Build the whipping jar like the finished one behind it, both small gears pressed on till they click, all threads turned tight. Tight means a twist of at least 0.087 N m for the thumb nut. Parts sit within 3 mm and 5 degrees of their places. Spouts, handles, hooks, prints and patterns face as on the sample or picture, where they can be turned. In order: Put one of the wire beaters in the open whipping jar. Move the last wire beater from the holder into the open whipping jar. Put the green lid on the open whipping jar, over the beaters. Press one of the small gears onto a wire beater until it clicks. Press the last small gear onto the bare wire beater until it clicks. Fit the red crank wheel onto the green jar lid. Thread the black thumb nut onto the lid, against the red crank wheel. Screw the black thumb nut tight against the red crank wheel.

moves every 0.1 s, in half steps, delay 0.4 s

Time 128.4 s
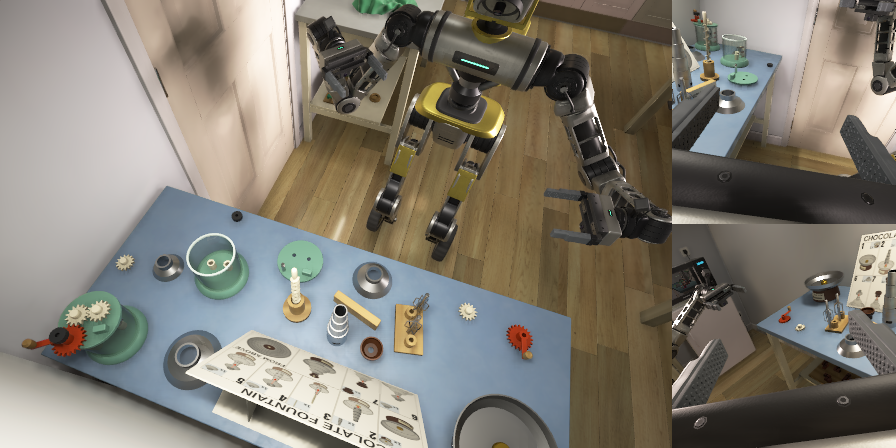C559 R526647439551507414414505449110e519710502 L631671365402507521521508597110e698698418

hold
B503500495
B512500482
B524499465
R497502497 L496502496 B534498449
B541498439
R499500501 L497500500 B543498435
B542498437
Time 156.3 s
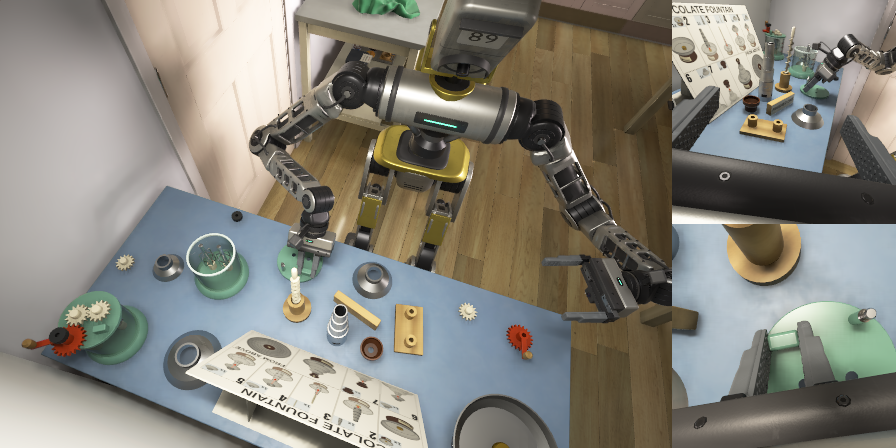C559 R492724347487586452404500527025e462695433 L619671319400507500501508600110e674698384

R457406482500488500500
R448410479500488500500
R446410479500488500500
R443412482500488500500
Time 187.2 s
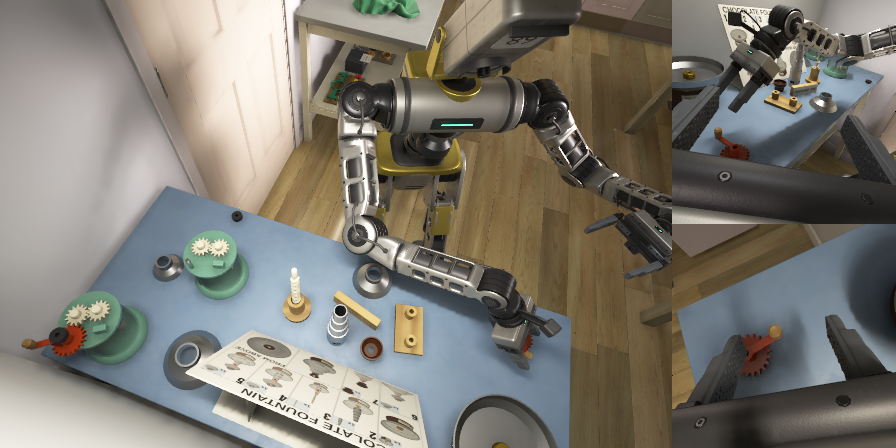C559 R620704295557575467451500413072e532678352 L655671339406507468468508594110e685698419

hold
R500500500
hold
R500504500500500500463
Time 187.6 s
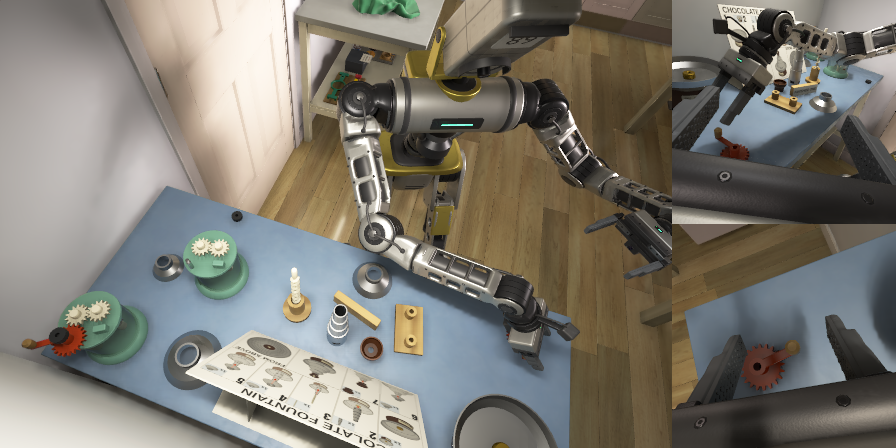C559 R625706295557576470454500411072e535677352 L655671339406507468468508594110e685698419

R500518500
R500534500
R500548500
R501552499
R501542499
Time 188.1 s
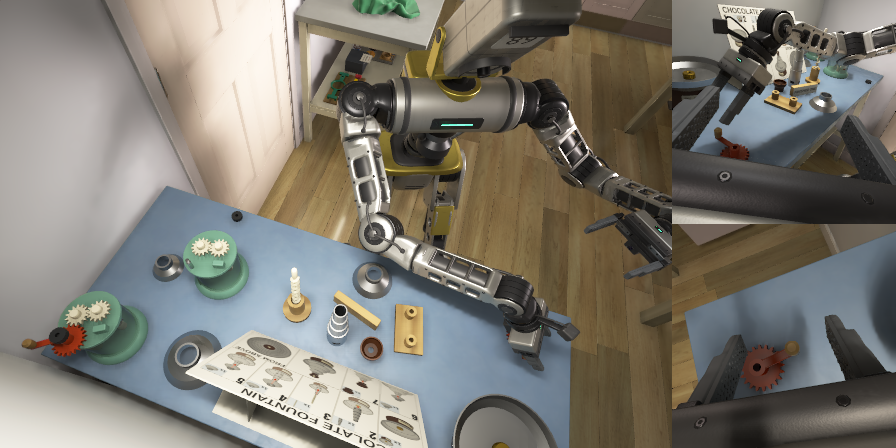C559 R625706295558576470454500411043e535678352 L655671339406507468468508594110e685698419

R500528500
R499520501
R500514500
R500508500
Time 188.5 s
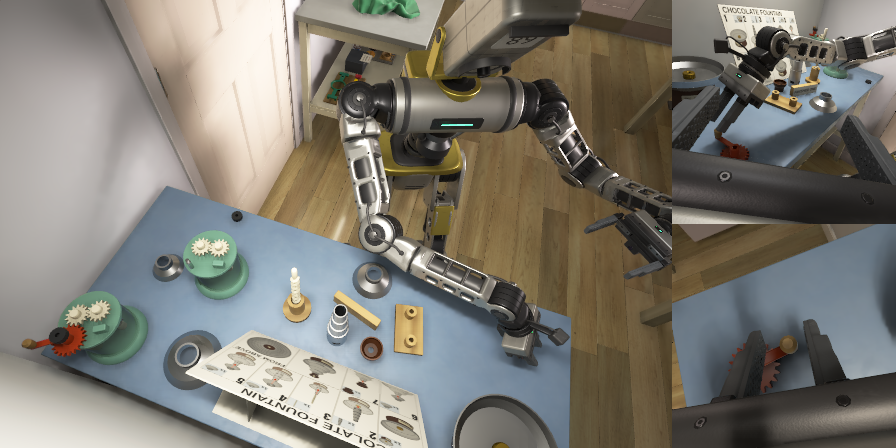C559 R625715295557576470454500411035e535680354 L655671339406507468468508594110e685698419

hold
R500500500
hold
hold
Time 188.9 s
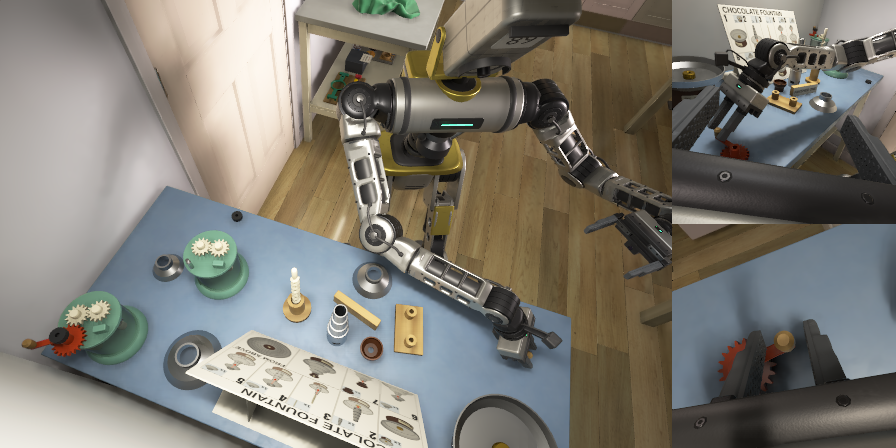C559 R625720295558576470454500411035e536682355 L655671339406507468468508594110e685698419

hold
R500498500
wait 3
R499500499499500499465
hold
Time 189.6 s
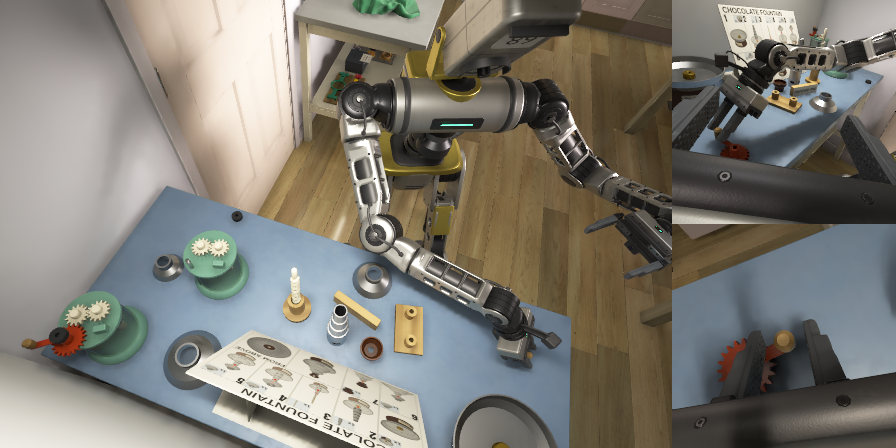C559 R625720295558576470454500411035e536682355 L655671339406507468468508594110e685698419

R500500500500500500500
hold
hold
hold
R492478500500502500500
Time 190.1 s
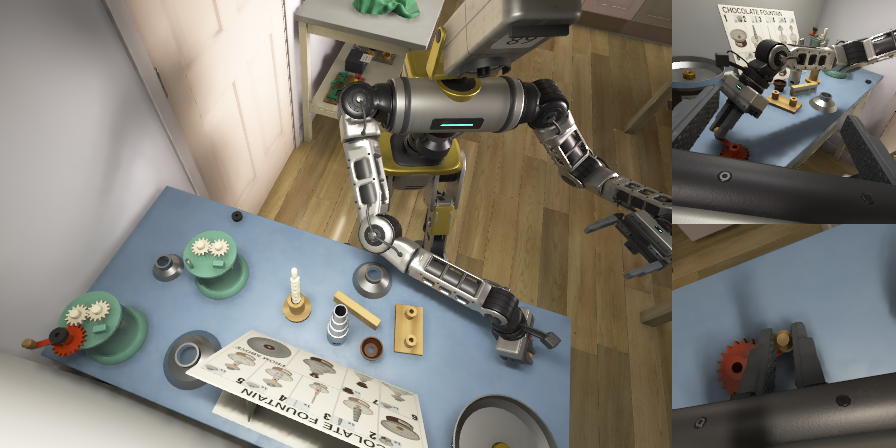C559 R625720295558576470454500411015e535682355 L655671339406507468468508594110e685698419

R477456501500506500500
R446450502500514500500
R418458505500518500500
R401468512500520500500e414520507
R399472517500520500500e414522515
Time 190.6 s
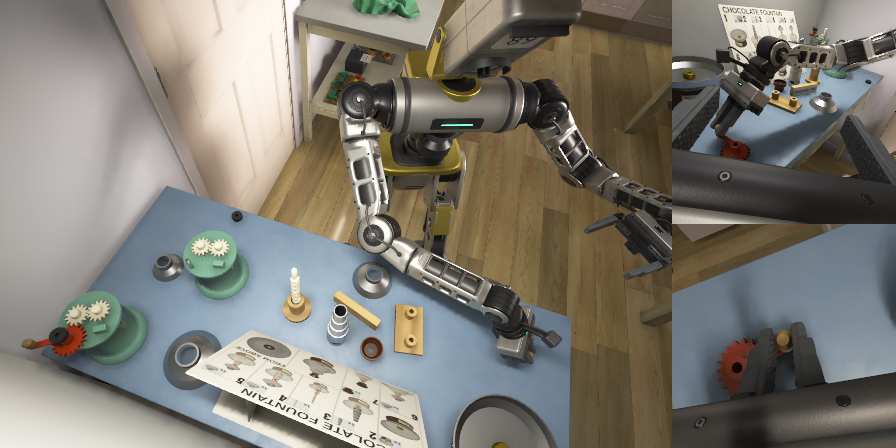C559 R623716295557576469452500412015e533682354 L655671339406507468468508594110e685698419

R397476522501522501500
R396476523503522500500
R397476525501520499500
R398478527500520500500
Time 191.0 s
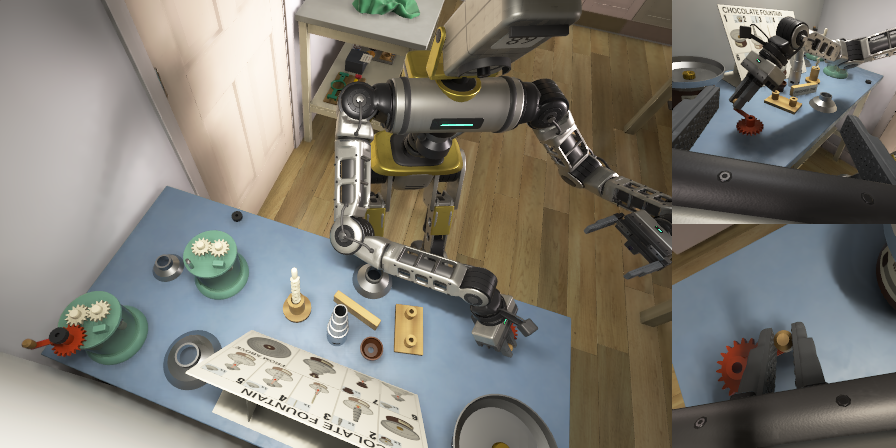C559 R603707298552575460440499420015e514685355 L655671339406507468468508594110e685698419

R398478530501522501500
R399478532501522501500
R399480532501520501500
R399480532500520500500
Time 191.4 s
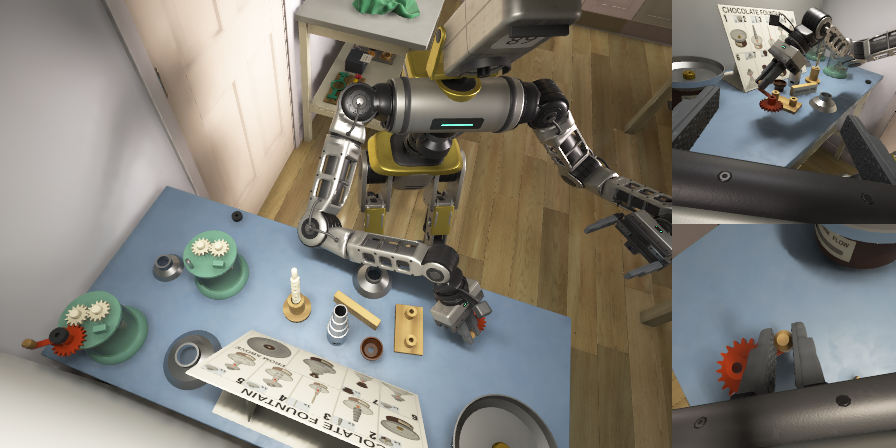C559 R583703302546575453429500429015e500687359 L655671339406507468468508594110e685698419

R399478534500522500500
R401478536501522501500
R399480534501522501500
R398480536501520499500
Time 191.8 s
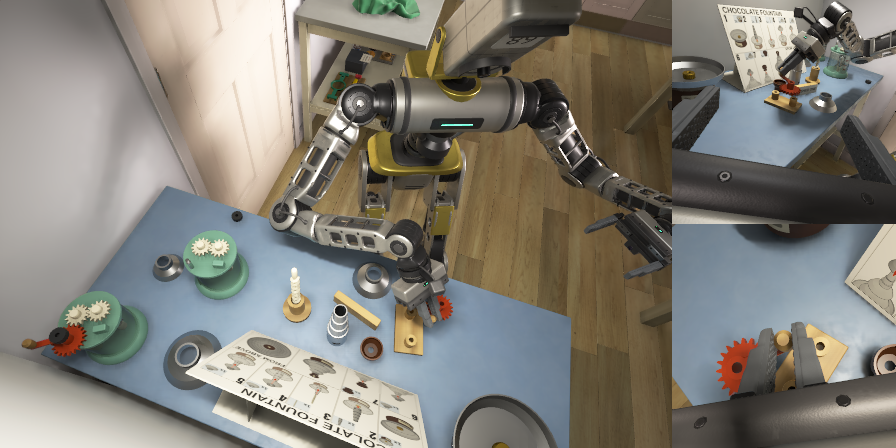C559 R558697310537575446418500443015e479685370 L655671339406507468468508594110e685698419

R399478537501520499500
R401478536501522501500
R410480531501520501500
R422482528500516500500
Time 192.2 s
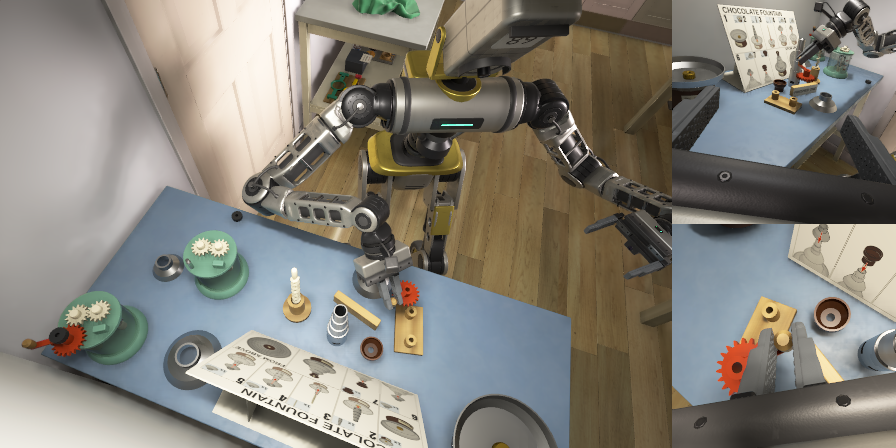C559 R536692318528576441410500457015e462677384 L655671339406507468468508594110e685698419

R427482525500514500500
R434484523500514500500
R440486520500512500500e502354568
R437486523501512501500
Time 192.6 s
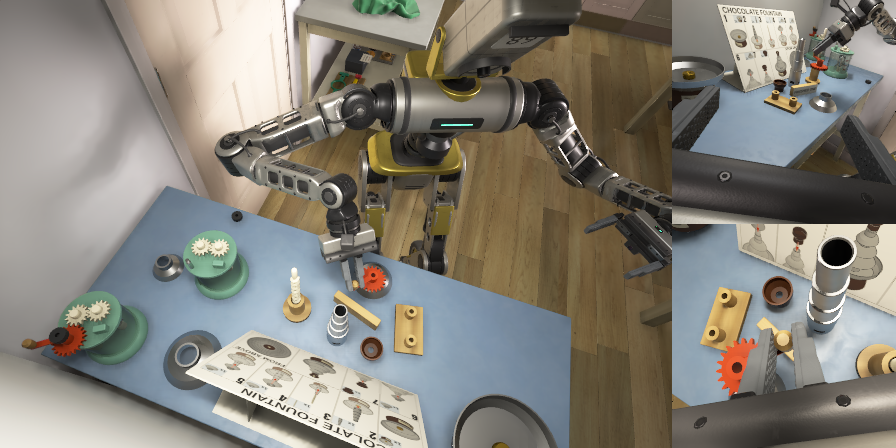C559 R519688325520576438405500470015e452665397 L655671339406507468468508594110e685698419

R419480525500516500500
R403476530500520500500
R398474530500522500500
R396476529501522501500
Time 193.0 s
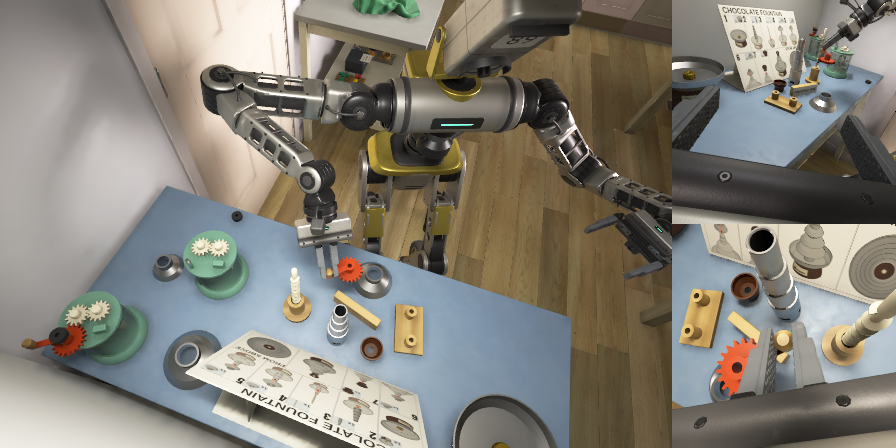C559 R503684331513576436402500481015e448628418 L655671339406507468468508594110e685698419

R393478523500522503500
R394478519499522501500
R394478513500520500500
R394478508500520500500
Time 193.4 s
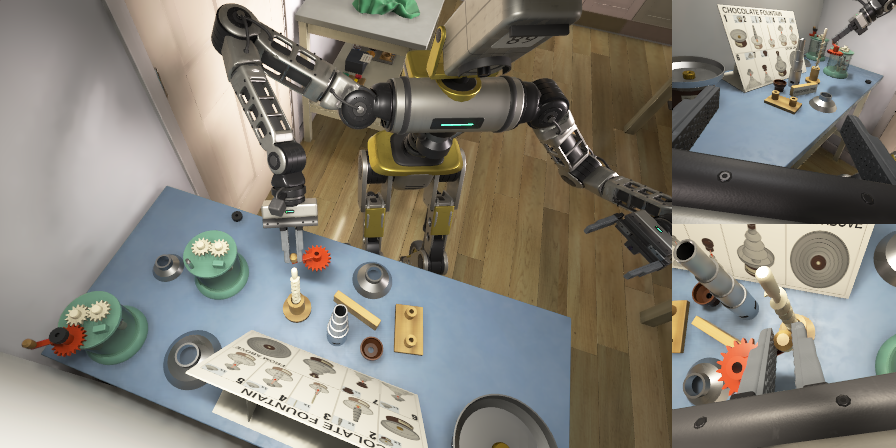C559 R481679337503576435400500496015e458610436 L655671339406507468468508594110e684698419

R401482498501520501500
R412486489501518501500
R436490484500514500500
R460494487500508500500
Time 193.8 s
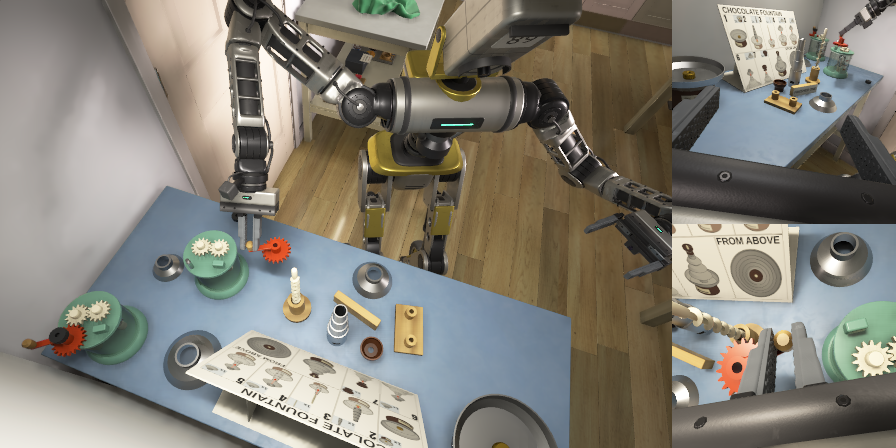C559 R458674340492576435401500512015e462608444 L655671339406507468468508594110e684698419

R480496492500504500500
hold
hold
hold
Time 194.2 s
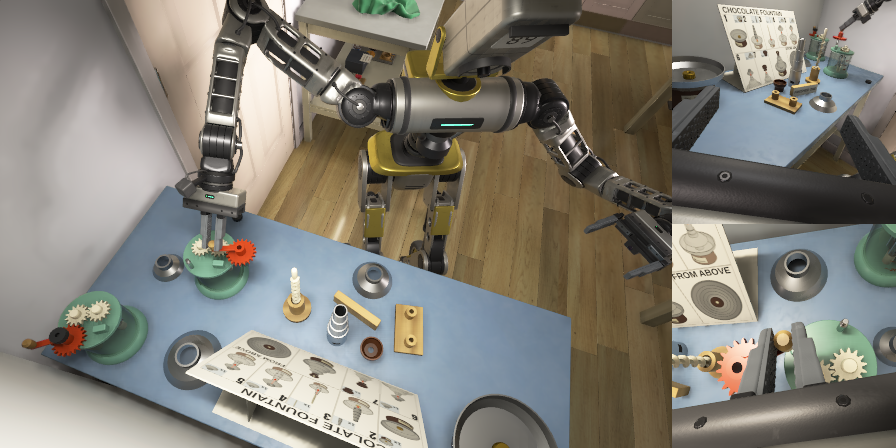C559 R443672338486576437402500522015e459610441 L655671339406507468468508594110e684698419

R500500500
R496500499
R477502498
R455504499
R431506498
R415506497499500501500
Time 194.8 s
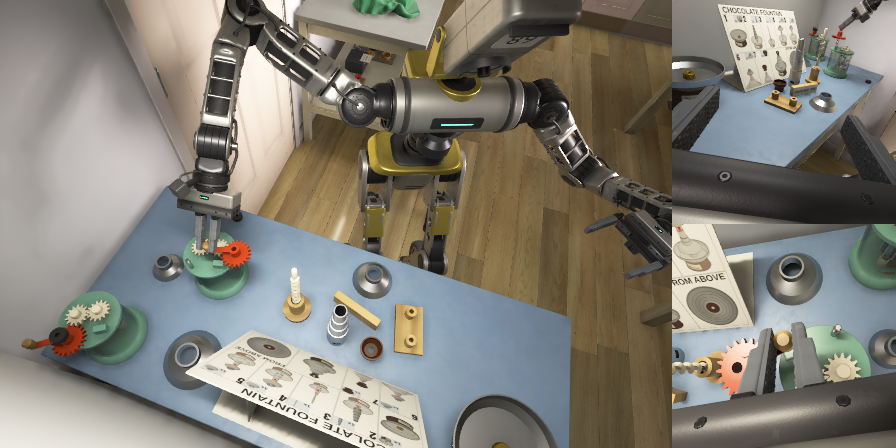C559 R442672337485576437403500523015e459610441 L655671339406507468468508594110e684698419

R414506499
R422506498
R443508499
R465512500
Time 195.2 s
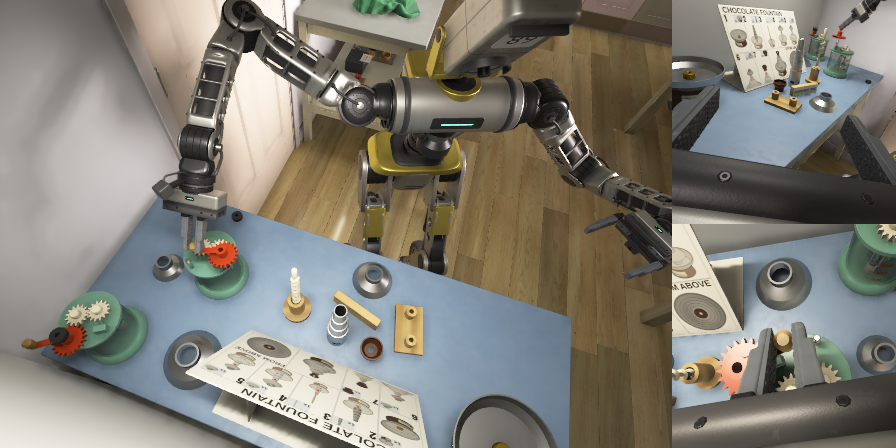C559 R430673337486576437403500523015e455617440 L655671339406507468468508594110e684698419

R483518501
R494520500
R500522500
R500524500
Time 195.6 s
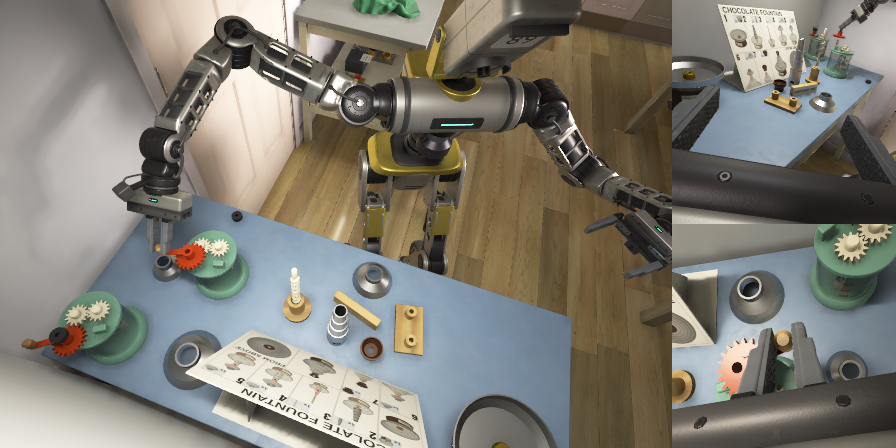C559 R416674337485576436403500522015e452623437 L655671339406507468468508594110e684698419

R500526500
R500528500
R500524500
R500520500
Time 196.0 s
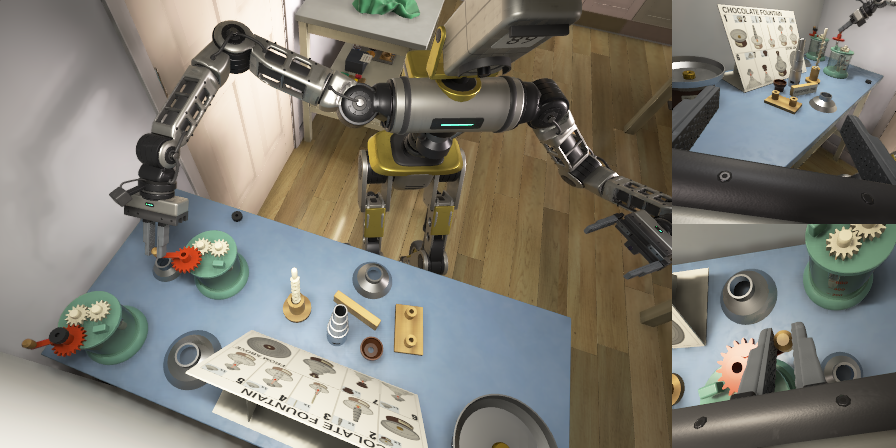C559 R414679337485575436403500523015e451624436 L655671339406507468468508594110e684698419

R500518500
R500516500
R500510500
hold
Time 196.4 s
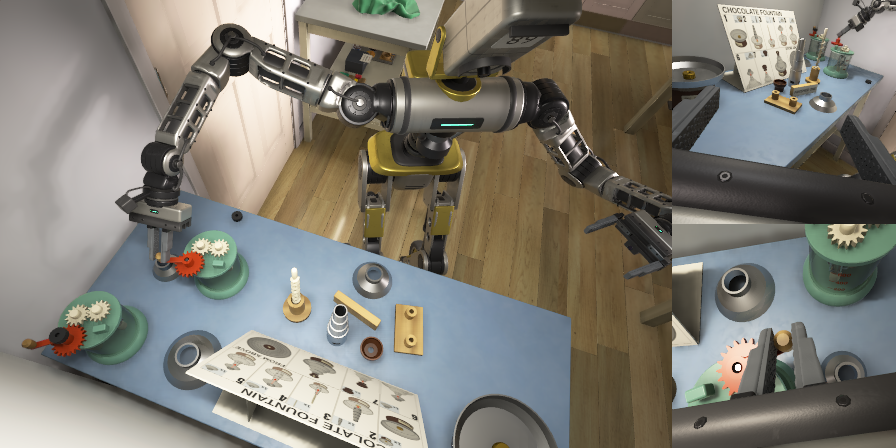C559 R414685337485575436403500523015e451625435 L655671339406507468468508594110e684698419

hold
R500502500501500501514
hold
R500500500500500500500
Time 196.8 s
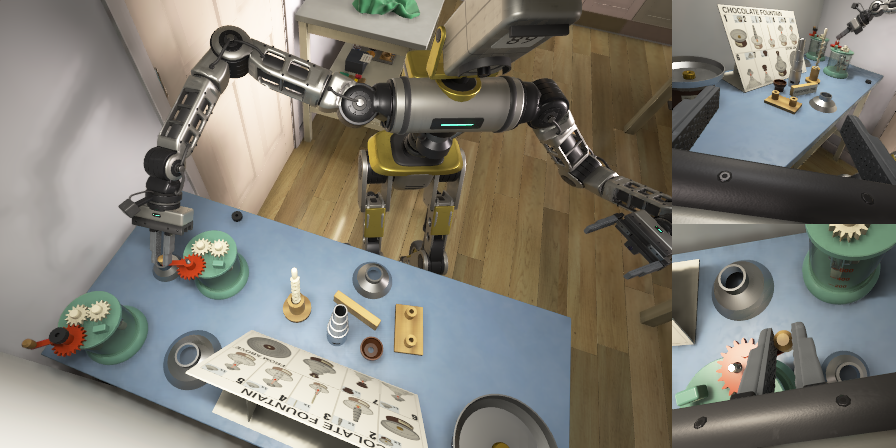C559 R414687337485575436403500523015e451625435 L655671339406507468468508594110e684698419

hold
R500500500
hold
hold
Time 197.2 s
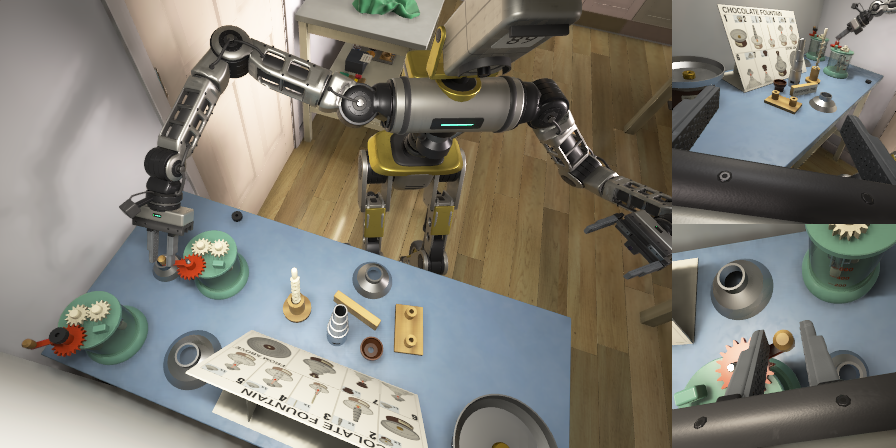C559 R414687337485576437403499523029e451625435 L655671339406507468468508594110e684698419

R500476500
R501454501500498500500
R505450513504488498500
R509462525510478498500
R512480536511472500500
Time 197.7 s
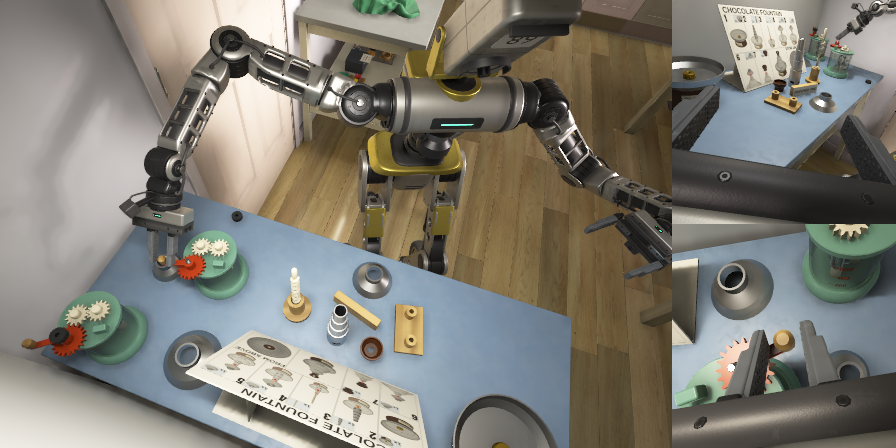C559 R414686337485576436403500523029e451625435 L655671339406507468468508594110e684698419

R516496545513468498540
R517508549514466500540
R517514549513466501540
R516518548513466501513
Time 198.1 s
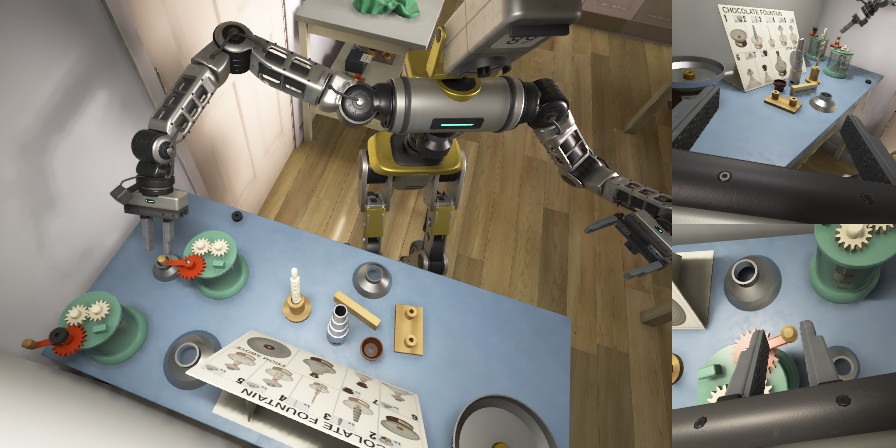C559 R416677342494579439400499509029e452625439 L655671339406507468468508594110e684698419

R514522546514466502500e499514507
R516524545514466502500
R516526545513466504500
R516528545514466505500
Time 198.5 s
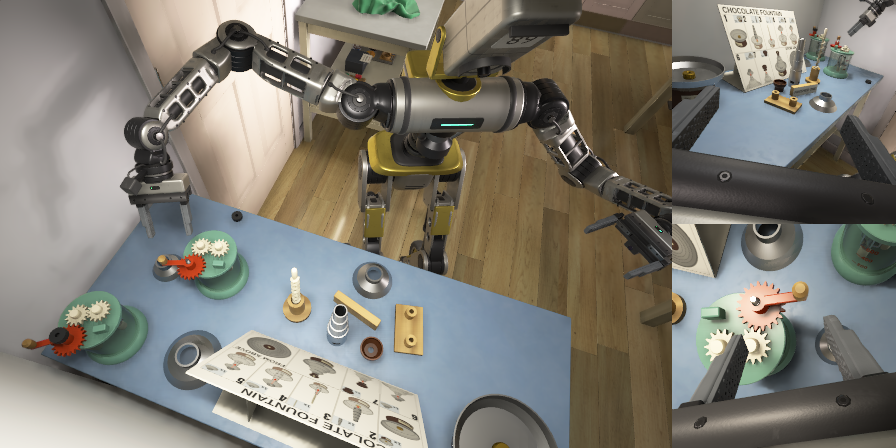C559 R419679351507584447401499486072e452626442 L655671339406507468468508594110e684698419

R515530542514466505500
R514530541513468507500
R514532541512468508500
R514532541512466508500
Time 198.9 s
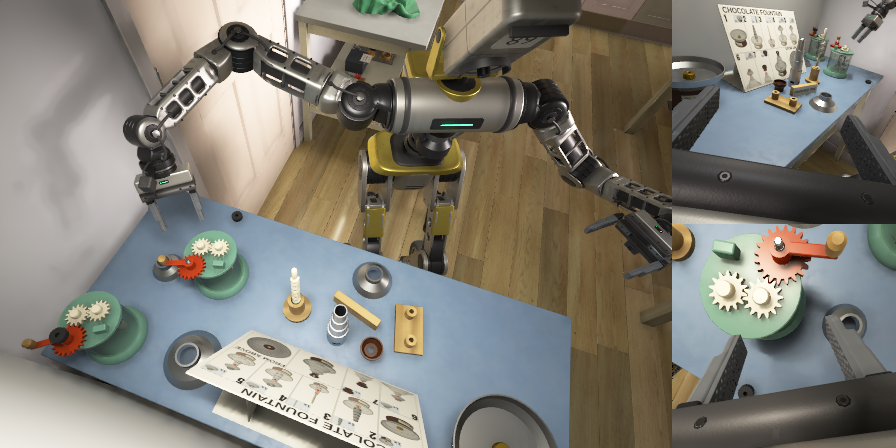C559 R423686362518590461409500458072e453628444 L655671339406507468468508594110e685698419

R515534539512466508500
R515534536510468510500
R515534536509468511500
R515534536509466511500
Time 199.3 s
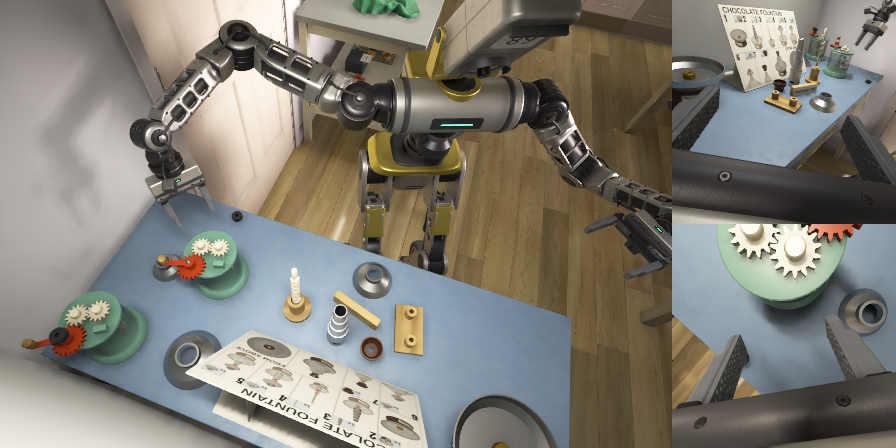C559 R426692371521594474423500436072e453628445 L655671339406507468468508594110e685698419

R515534533507466510500
R516534529507466510500
R518534531507468512500
R518536531506468514500
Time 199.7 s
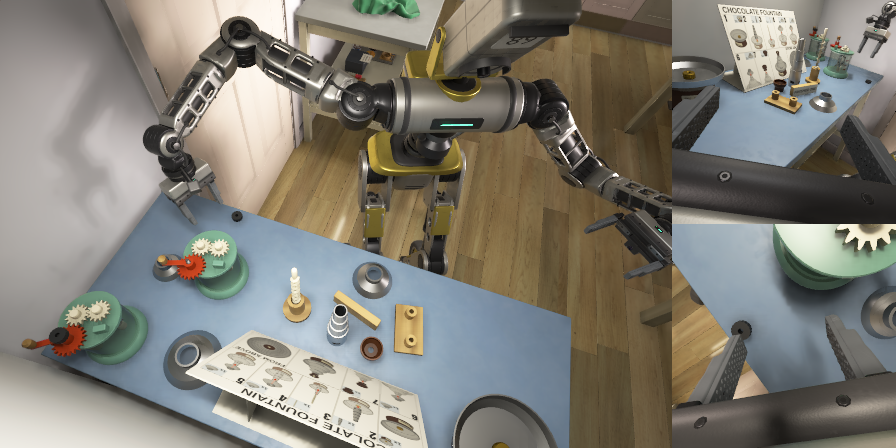C559 R429699378519597485439500421072e454627446 L655671339406507468468508594110e685698419

R519536529505466513500e506498511
R521534525505466513500e505500510
R523534522502468513500
R523532519502470513500
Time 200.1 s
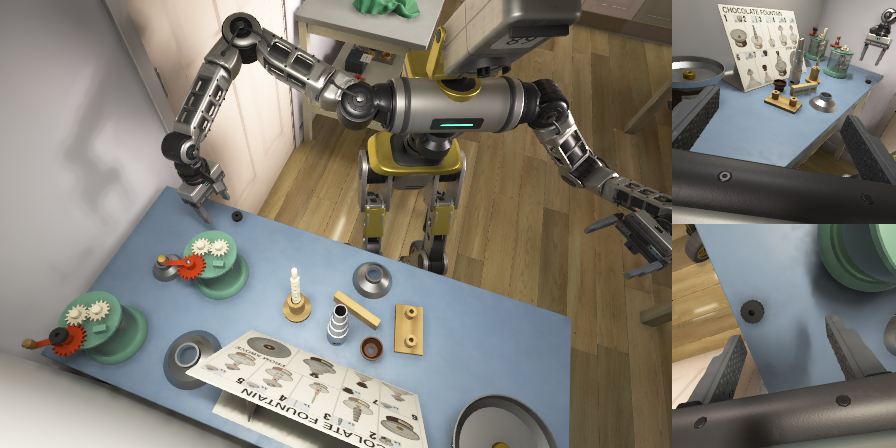C559 R434708386512599495464500407072e456625449 L655671339406507468468508594110e685698419

R522526515502472510500
R514516508502482507500
hold
R501500501
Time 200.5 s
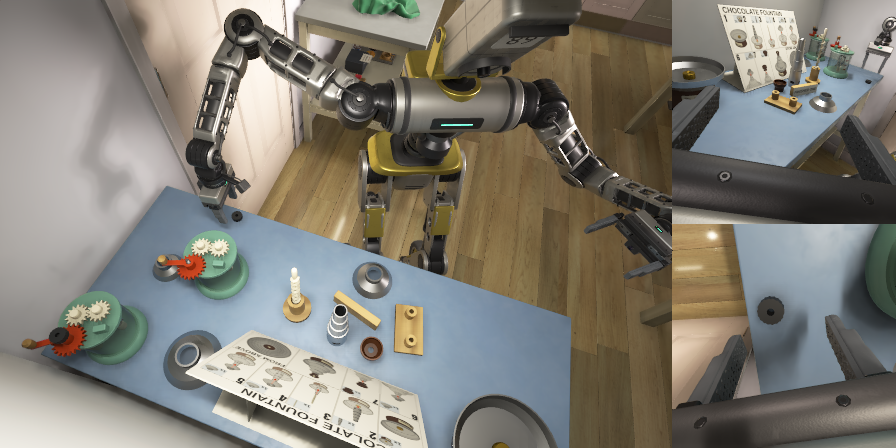C559 R439715391503600499488500401072e457624450 L655671339406507468468508594110e685698419

hold
hold
R499522504500500500475
R496542507
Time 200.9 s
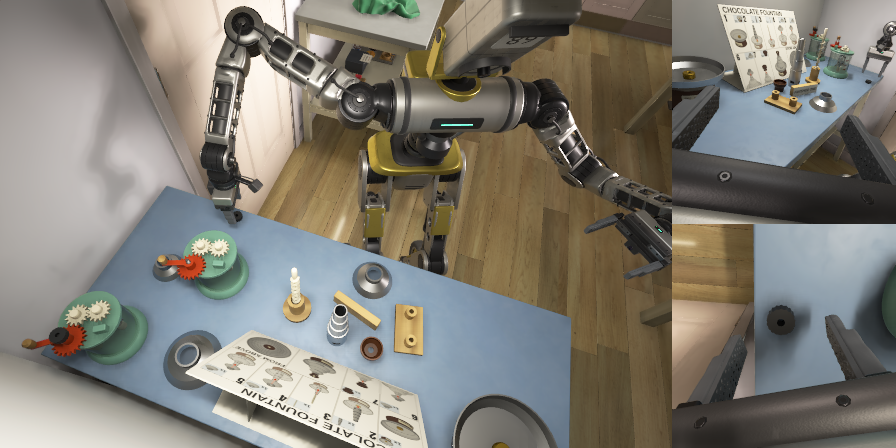C559 R441717392500600500496500400072e457623450 L655671339406507468468508594110e685698419

R496546504
R499538501
R500528500
R500518500
R500510500
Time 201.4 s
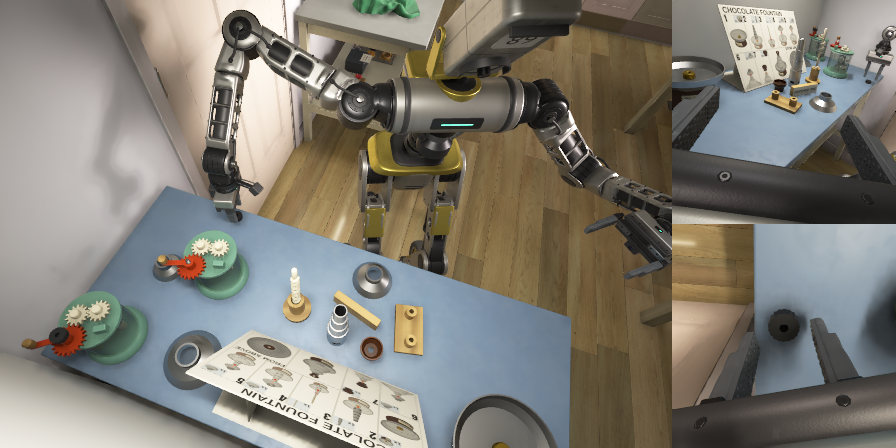C559 R440724393500600500496500400047e455625448 L655671339406507468468508594110e685698419

hold
hold
hold
R500500500500500500460
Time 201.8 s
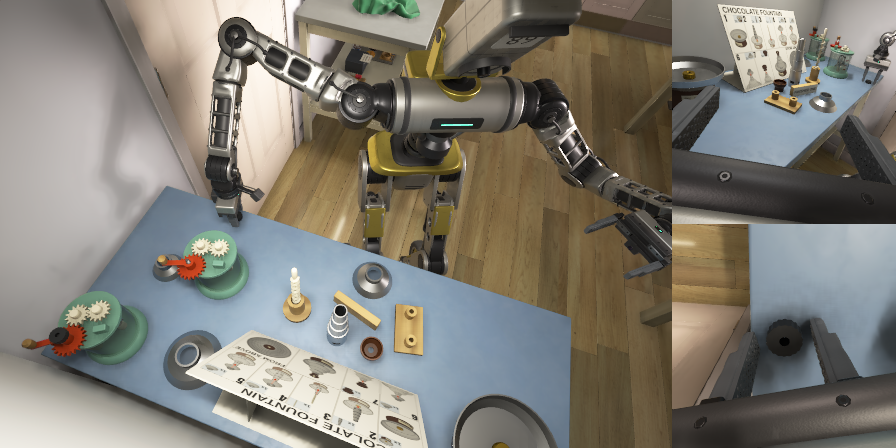C559 R440729393500600500496500400047e454626446 L655671339406507468468508594110e685698419

R500500500500500500460
R500500500500500500460
R500500500500500500490
R500500500500500500490
R500500500500500500490
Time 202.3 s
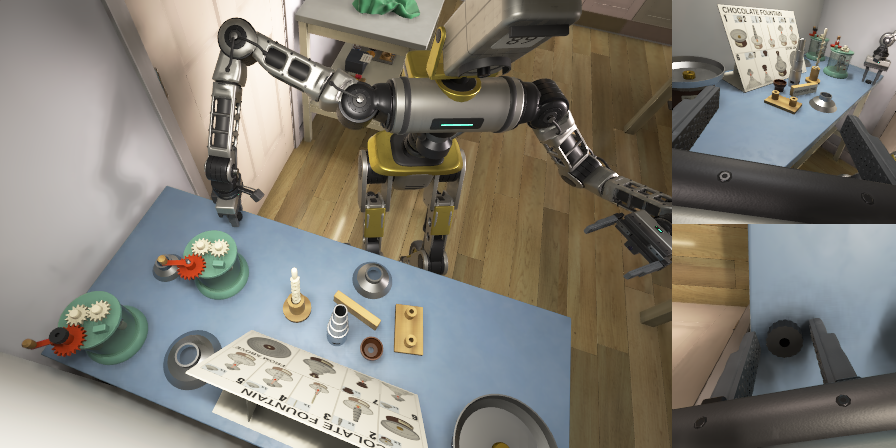C559 R440729393500600500496500400027e454626446 L655671339406507468468508594110e685698419

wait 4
R500476500500496500500e508498515
R499450499500490500500
R494430492500480500500
R490418482500472500500
R484416471500468500500
R479418461500466500500
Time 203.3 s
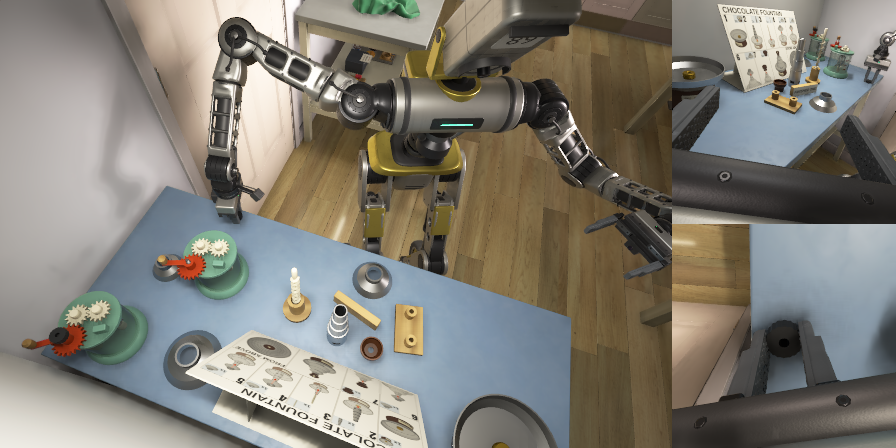C559 R440725393500600500498500400027e456625449 L655671339406507468468508594110e685698419

R476424450501466499500e487512482
R475430441501466499500
R477436431500464500500
R479440429500464500500
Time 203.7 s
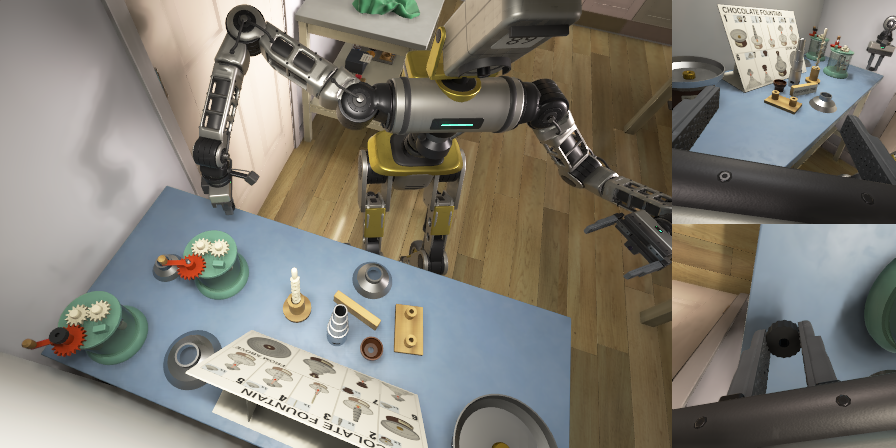C559 R437708388499600500520500402027e457622450 L655671339406507468468508594110e685698419

R482444426500466500500
R485446423499466501500
R486452418499466501500
R487458417500466500500
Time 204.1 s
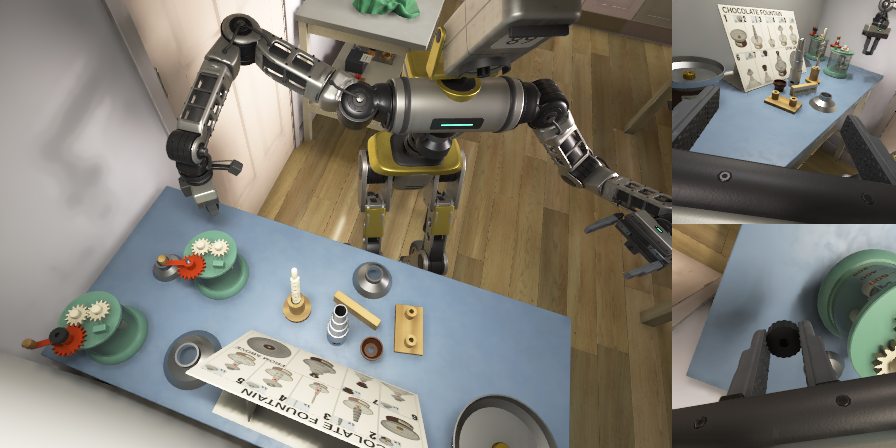C559 R432694377500600500542500409027e454625444 L655671339406507468468508594110e685698419

R490466414500468500500
R493474417499470501500
R496486434500476503500
R497494453500484503500
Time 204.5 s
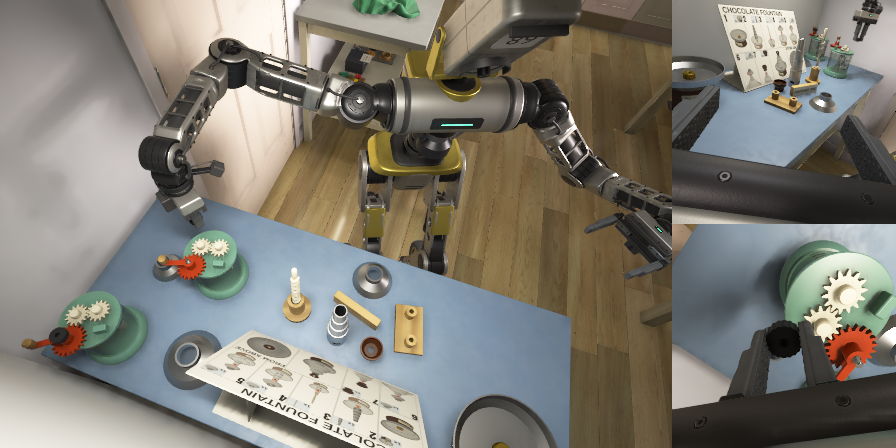C559 R428681358500600500567500426027e447634424 L655671339406507468468508594110e685698419

R498496473499490501500
R498498490
R500500497
hold
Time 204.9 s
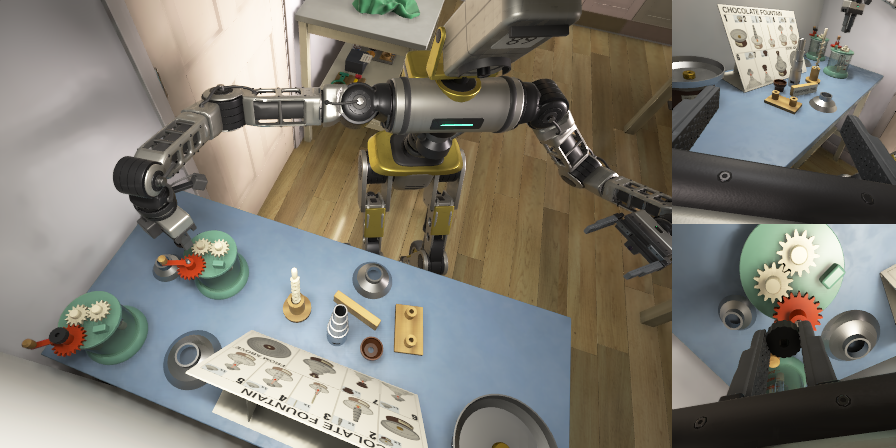C559 R427676342500600500581500441027e447647405 L655671339406507468468508594110e685698419

hold
hold
R501520499
R503540497
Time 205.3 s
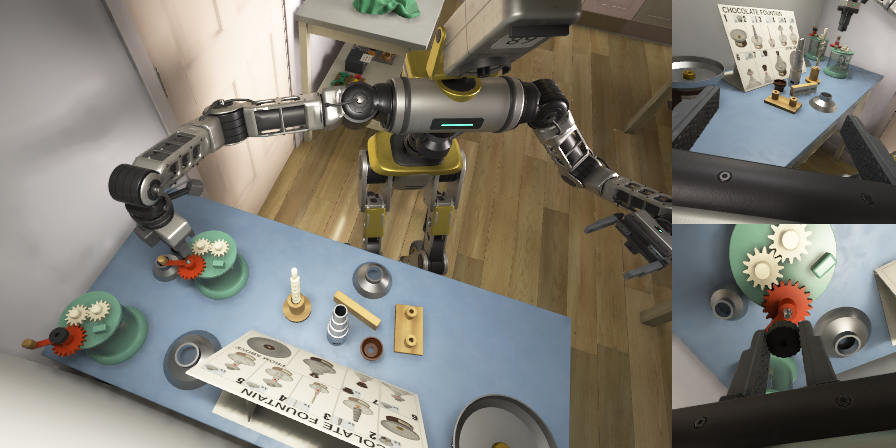C559 R427676339500600500582500443027e447648403 L655671339406507468468508594110e685698419

R503542497
R501534499
R500526500
R500520500
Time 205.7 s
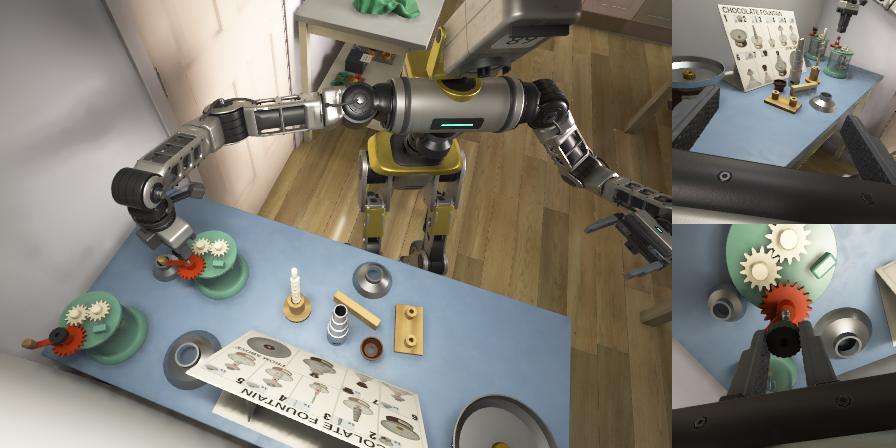C559 R427680339500600500582500443027e447647405 L655671339406507468468508594110e685698419

R500516500
R500514500
hold
hold
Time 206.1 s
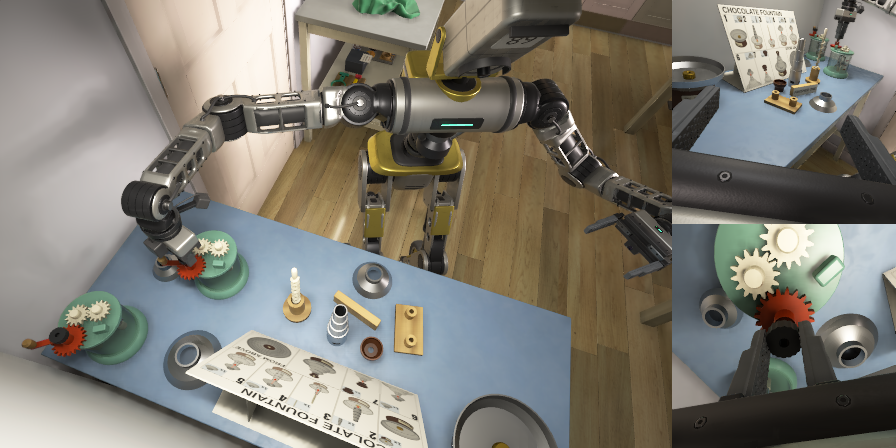C559 R427686339500600500582500443027e447646407 L655671339406507468468508594110e685698419

hold
R499504499500512500500
R499502499500528500500
R499502499500560500500
R500502500500590500500
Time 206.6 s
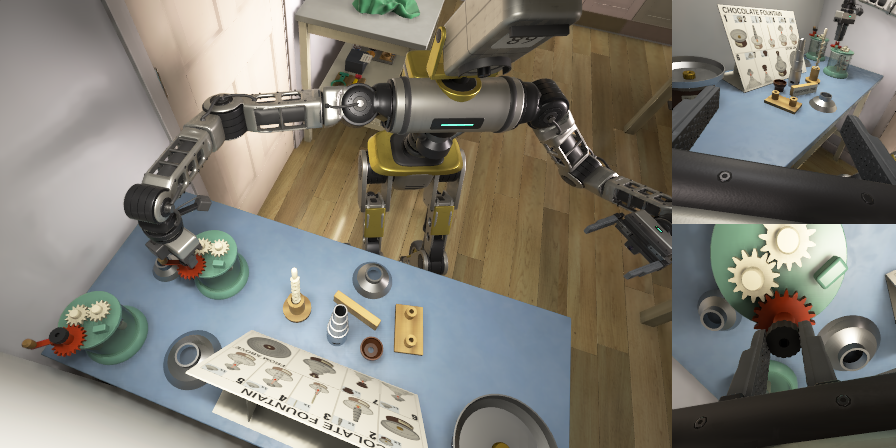C559 R427688339500600500582500443027e447646407 L655671339406507468468508594110e685698419

R501502499500602500500
R501502499500604500500
R500502500500606500500
R500502500500606500500
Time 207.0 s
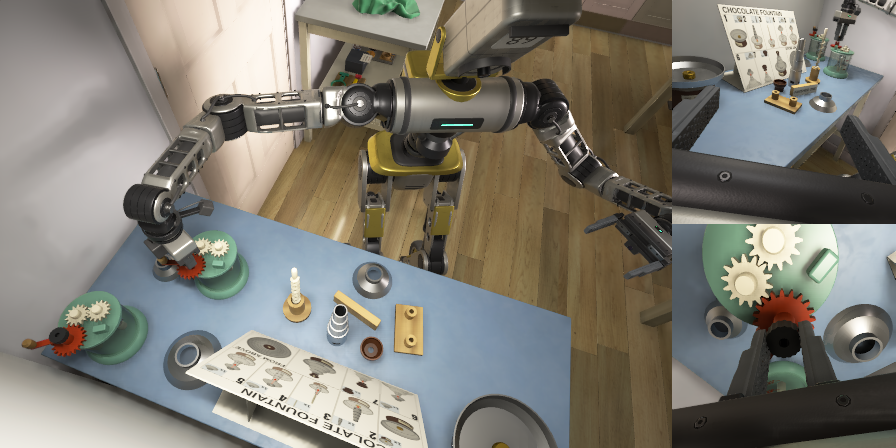C559 R427688339500600500559500420027e447646407 L655671339406507468468508594110e685698419

R500502500500604500500
R500502500500604500500
R500502500500606500500
R500502500500606500500
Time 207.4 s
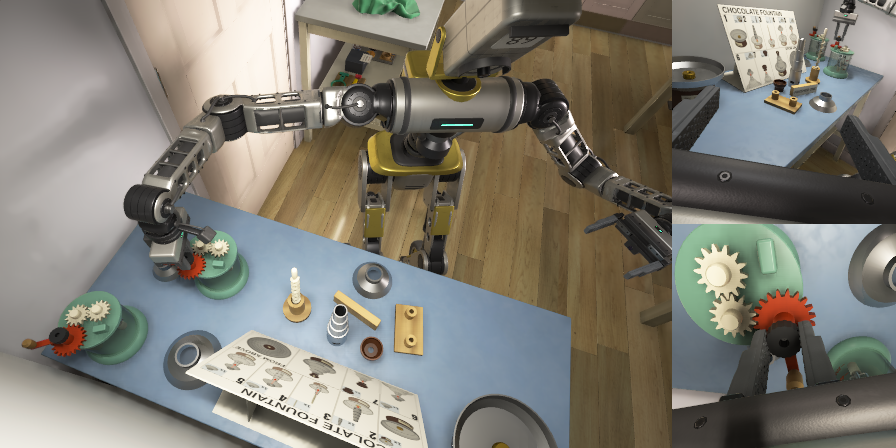C559 R427688339500600500484500401027e447647407 L655671339406507468468508594110e685698419

R500502500500604500500
R500502500500604500500
R499502499500606500500
R499502499500606500500
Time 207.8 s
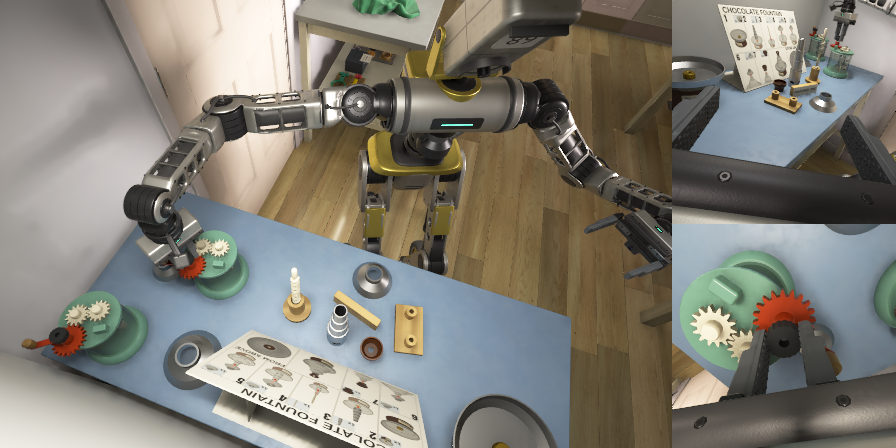C559 R427688339500600500419500442027e447647407 L655671339406507468468508594110e685698419

R500502500500604500500
R500502500500604500500
R500502500500604500500
R500502500500606500500
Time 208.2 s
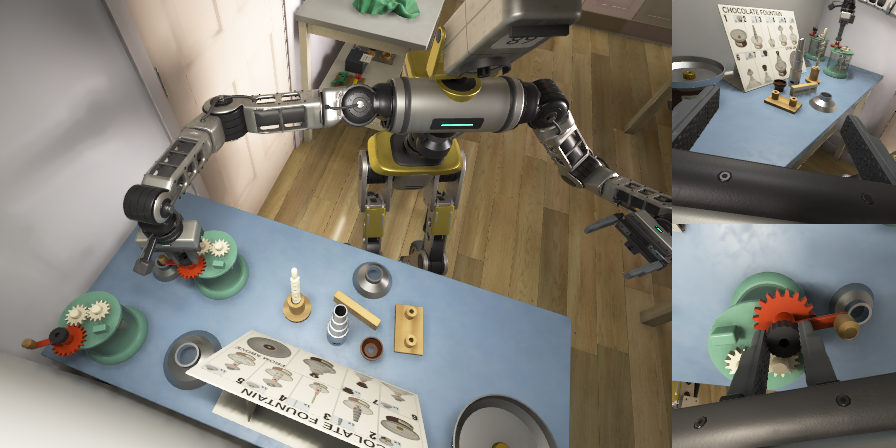C559 R427688339500600500402500517027e447647407 L655671339406507468468508594110e685698419

R500502500500606500500
R500502500500604500500
R500502500500604500500
R500502500500606500500
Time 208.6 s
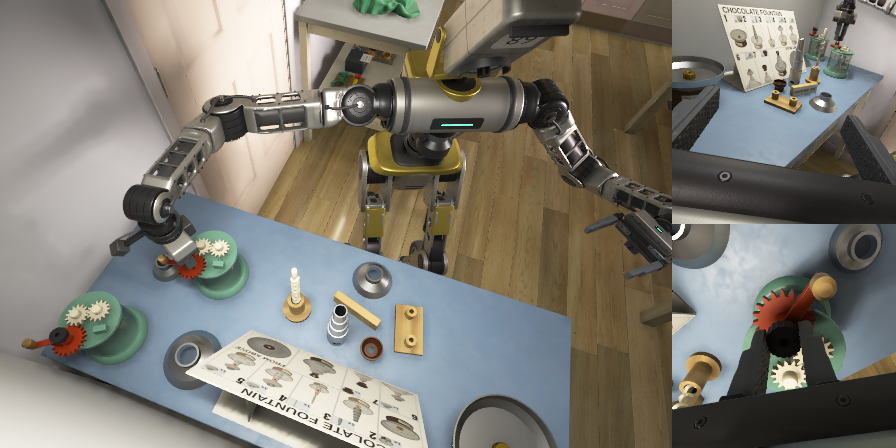C559 R427688339500600500443500582027e447647407 L655671339406507468468508594110e685698419

R500502500500606500500
R500500500500604500500
R499500499500604500500
R499500499500604500500
